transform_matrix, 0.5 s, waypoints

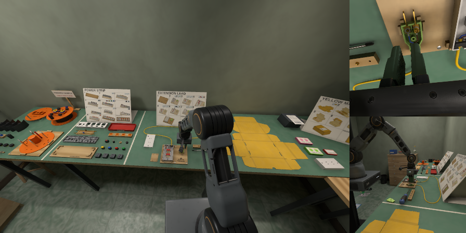R 501 73 61, 0 0 -100, 12 99 0, 13. Base. Camera 23 162 745, 75 -4 -65, -6 -100 0
matrix: -0.993 0.116 -0.004 0.501 0.116 0.993 0.001 0.073 0.004 0.001 -1.000 0.061; gripper: 0.013
base: 0.000 0.000 0.000

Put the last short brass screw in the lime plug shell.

matrix: -0.994 0.109 -0.006 0.539 0.109 0.994 0.001 -0.040 0.006 0.001 -1.000 0.054
base: 0.000 0.000 -0.001
